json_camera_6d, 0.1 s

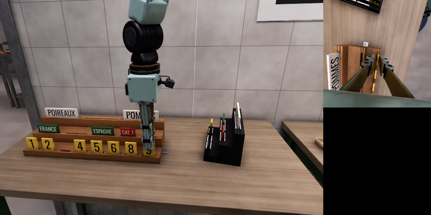R -43 115 709, 3 92 38, -12 38 -92, 16. Base. Camera 455, -2 -93 -38
{"arm": {"position": [-0.043, 0.115, 0.709], "rotation": [0.993, 0.021, -0.118, -0.118, 0.380, -0.918], "gripper": 0.016}, "base": [0.000, 0.000, 0.000]}

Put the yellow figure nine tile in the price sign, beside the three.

{"arm": {"position": [-0.043, 0.118, 0.711], "rotation": [0.993, 0.028, -0.117, -0.119, 0.380, -0.917], "gripper": 0.016}, "base": [0.000, 0.000, 0.000]}
